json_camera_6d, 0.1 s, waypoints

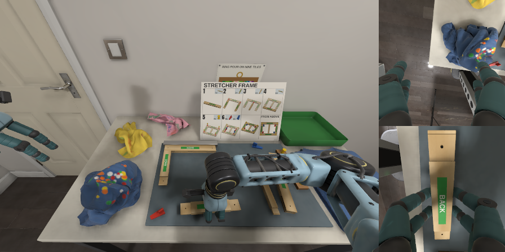R 70 268 463, -1 75 66, -8 -66 74, 28, tips 18 -22 130, 19 23 131, -19 22 131, -19 -22 131. L -417 68 336, 0 75 66, 99 -9 11, 112, tips 19 66 131, 19 -66 131, -19 -66 131, -19 66 131. Base. Camera 1356, 0 -75 -66
{"right": {"position": [0.070, 0.268, 0.463], "rotation": [-0.997, 0.043, -0.063, -0.076, -0.663, 0.745], "gripper": 0.028, "thumb": [0.018, -0.022, 0.130], "index": [0.019, 0.023, 0.131], "middle": [-0.019, 0.022, 0.131], "ring": [-0.019, -0.022, 0.131]}, "left": {"position": [-0.417, 0.068, 0.336], "rotation": [-0.143, -0.655, 0.742, 0.990, -0.094, 0.107], "gripper": 0.112, "thumb": [0.019, 0.066, 0.131], "index": [0.019, -0.066, 0.131], "middle": [-0.019, -0.066, 0.131], "ring": [-0.019, 0.066, 0.131]}, "base": [0.000, 0.000, 0.000]}

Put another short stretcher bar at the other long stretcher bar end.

{"right": {"position": [0.082, 0.237, 0.488], "rotation": [-0.883, 0.306, -0.356, -0.469, -0.591, 0.656], "gripper": 0.013, "thumb": [0.018, -0.007, 0.125], "index": [0.019, -0.001, 0.121], "middle": [-0.019, -0.001, 0.121], "ring": [-0.019, 0.002, 0.121]}, "left": {"position": [-0.417, 0.068, 0.336], "rotation": [-0.143, -0.656, 0.741, 0.990, -0.094, 0.108], "gripper": 0.112, "thumb": [0.019, 0.066, 0.131], "index": [0.019, -0.066, 0.131], "middle": [-0.019, -0.066, 0.131], "ring": [-0.019, 0.066, 0.131]}, "base": [0.000, 0.000, 0.000]}
